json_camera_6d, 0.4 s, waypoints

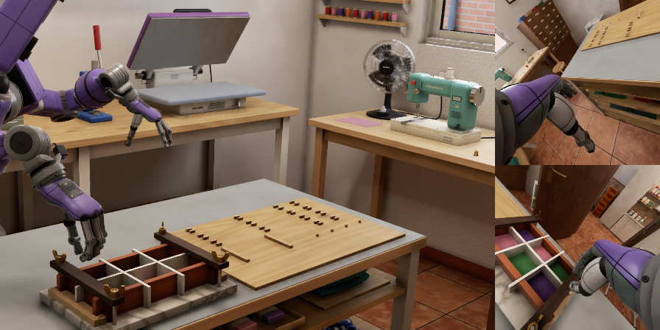R -301 157 1321, 0 96 29, 89 13 -44, 17, tips 15 31 124, 21 63 125, 4 63 126, -12 63 122. L -302 -64 2158, -5 96 27, -100 -4 -2, 96, tips 15 12 123, 21 -106 124, 4 -106 125, -13 -107 122. Base. Camera 654, 4 -96 -27
{"right": {"position": [-0.301, 0.157, 1.321], "rotation": [0.456, -0.261, 0.851, 0.890, 0.130, -0.437], "gripper": 0.017, "thumb": [0.015, 0.031, 0.124], "index": [0.021, 0.063, 0.125], "middle": [0.004, 0.063, 0.126], "ring": [-0.012, 0.063, 0.122]}, "left": {"position": [-0.302, -0.064, 2.158], "rotation": [0.004, 0.270, -0.963, -0.999, -0.044, -0.016], "gripper": 0.096, "thumb": [0.015, 0.012, 0.123], "index": [0.021, -0.106, 0.124], "middle": [0.004, -0.106, 0.125], "ring": [-0.013, -0.107, 0.122]}, "base": [0.000, 0.000, 0.000]}

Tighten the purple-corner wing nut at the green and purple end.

{"right": {"position": [-0.329, 0.148, 1.347], "rotation": [-0.051, -0.301, 0.952, 0.998, 0.009, 0.057], "gripper": 0.017, "thumb": [0.015, 0.031, 0.124], "index": [0.021, 0.063, 0.125], "middle": [0.004, 0.063, 0.126], "ring": [-0.012, 0.063, 0.122]}, "left": {"position": [-0.302, -0.064, 2.158], "rotation": [0.003, 0.270, -0.963, -0.999, -0.042, -0.015], "gripper": 0.096, "thumb": [0.015, 0.012, 0.123], "index": [0.021, -0.106, 0.124], "middle": [0.004, -0.106, 0.125], "ring": [-0.013, -0.107, 0.122]}, "base": [0.001, 0.000, 0.000]}
